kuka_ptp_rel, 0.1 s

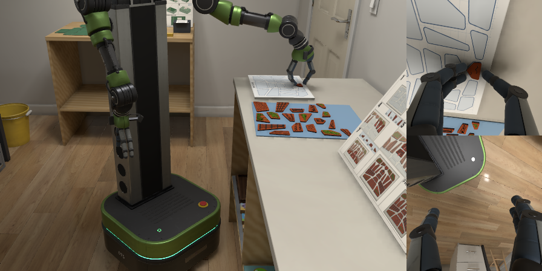R joints 1 -26 58 8 -63 13, 58 -218 650, 12 -9 -99, 94 -32 14, 126, tips 0 -75 146, 12 74 147, -12 74 147. L joints 35 -7 88 -12 -42 -161, 395 459 853, 0 0 -100, 68 74 0, 27, tips 0 23 146, 12 -22 147, -12 -21 147. Torso joints 804. Base. Camera 1210 -949 1347, -63 64 -43, 71 70 1

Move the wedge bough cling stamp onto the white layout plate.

R: PTP_REL {A1 0.11, A2 0.01, A3 -0.01, A4 -0.06, A5 -0.01, A6 -0.06}
L: PTP_REL {A1 -1.26, A2 -0.05, A3 1.92, A4 -0.29, A5 -1.96, A6 0.53}
